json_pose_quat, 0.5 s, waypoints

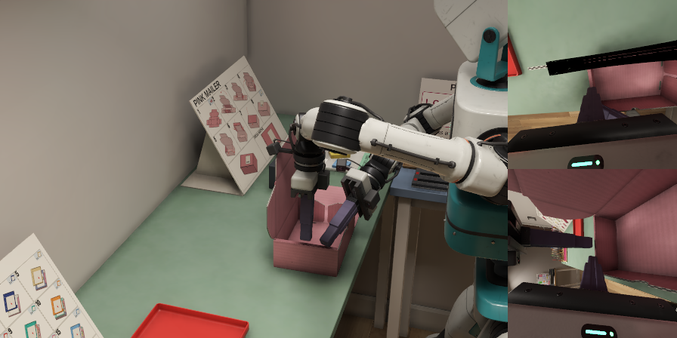R 388 77 89, 38 81 -45, -19 -41 -89, 0. L 435 83 99, 0 6 -100, -3 -100 -6, 0. Base. Camera 155 1489 969, 25 -86 -44, -96 -27 -1
{"right": {"position": [0.388, 0.077, 0.089], "rotation": [0.509, -0.833, 0.183, -0.115], "gripper": 0.000}, "left": {"position": [0.435, 0.083, 0.099], "rotation": [0.028, -1.000, 0.013, 0.000], "gripper": 0.000}, "base": [0.000, 0.000, 0.000]}

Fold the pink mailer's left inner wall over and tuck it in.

{"right": {"position": [0.388, 0.074, 0.098], "rotation": [0.502, -0.837, 0.186, -0.114]}, "left": {"position": [0.435, 0.079, 0.075], "rotation": [0.028, -1.000, 0.013, 0.001]}}
